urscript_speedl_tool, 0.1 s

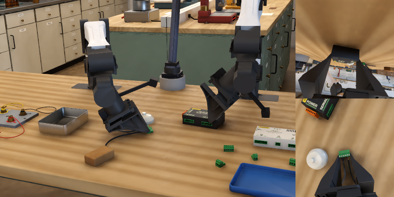R -25 463 1132, 44 90 9, 17 1 -99, 30. L 187 448 1164, -60 73 34, -50 0 -87, 71. Camera 479, -1 32 95, 100 4 0

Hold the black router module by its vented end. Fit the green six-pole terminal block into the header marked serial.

speedl(in_tool([0.003, 0.003, -0.005, -0.03, -0.01, -0.02]), a=5) # right
rq_move(188) # right
speedl(in_tool([0.000, 0.000, 0.000, 0.00, 0.00, 0.00]), a=5) # left
rq_move(37) # left
